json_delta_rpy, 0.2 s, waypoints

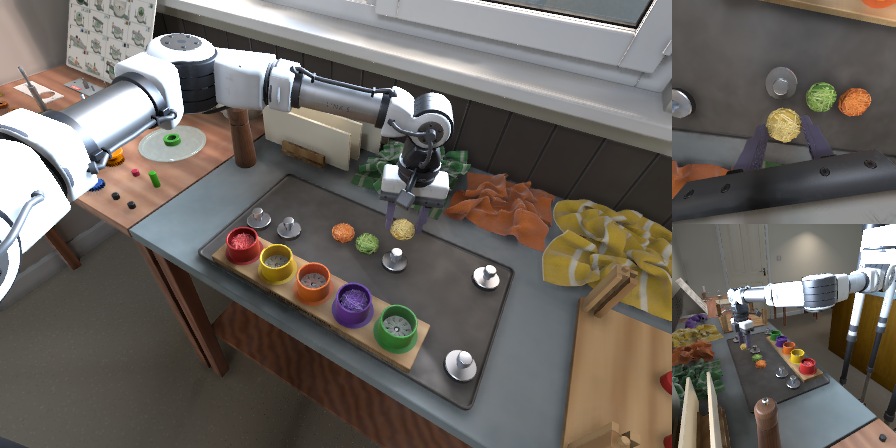R 747 -246 71, 0 0 -100, -34 94 0, 47. Base. Camera 247 -352 568, 62 32 -72, 49 -87 4

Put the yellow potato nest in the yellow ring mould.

{"arm": {"position": {"x": -38.9, "y": 37.2, "z": 14.5}, "rotation": {"roll": 0.2, "pitch": 0.4, "yaw": 0.1}, "grip": 0.42}, "base": {"forward": -0.1, "left": 0.2, "turn_left": 0.0}}
